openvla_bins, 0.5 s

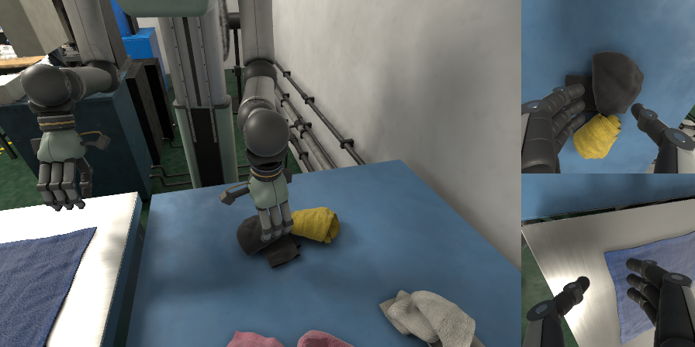R -403 51 587, 6 96 29, 9 28 -96, 50, tips 0 -35 145, 23 32 146, 0 33 147, -23 33 146. L 13 101 603, 2 72 70, -39 -64 66, 63, tips 0 41 145, 23 -40 146, 0 -40 147, -23 -40 147. Base. Camera 1378, -2 -78 -62

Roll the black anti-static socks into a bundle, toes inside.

128 128 128 128 128 128 101 128 128 128 128 128 128 128 128 128 128 128 128 118 118 157 79 137 133 134 128 128 128 128 128 128 128 128 128 128 128 128 128 128 128
